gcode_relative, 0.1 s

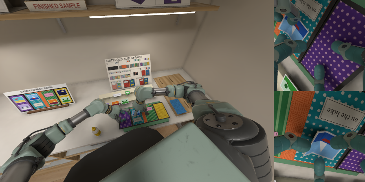R 397 -213 27, 4 9 -99, 41 91 10, 34, tips 0 -23 130, 23 13 134, -22 13 134. L 415 -114 37, -16 -59 -79, -74 61 -31, 44, tips 0 30 146, 26 -15 146, -26 -15 146. Base. Head -29 49. Camera 90 -39 685, 58 -31 -75, -48 -88 0

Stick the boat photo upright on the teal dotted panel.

T1 G91 G1 X0.0 Y0.0 Z0.0 A0.0 B0.0 C0.0 S28.2
T2 G91 G1 X0.0 Y0.0 Z0.0 A0.0 B0.0 C0.0 S53.6
